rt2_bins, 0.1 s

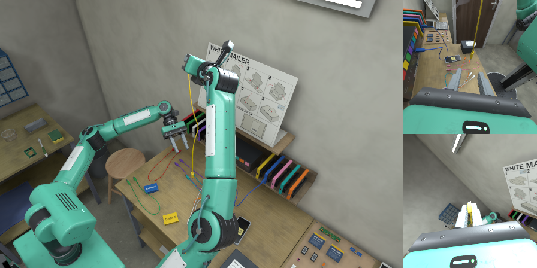R 634 42 814, 36 92 -17, 75 -39 -53, 11. L 647 135 323, -31 -82 -48, -94 35 -1, 40. Base. Camera 72 -541 1256, 52 50 -69, 69 -73 -1

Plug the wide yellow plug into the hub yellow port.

0 128 128 128 128 128 133 255 121 113 122 129 128 125 163 128 128 128
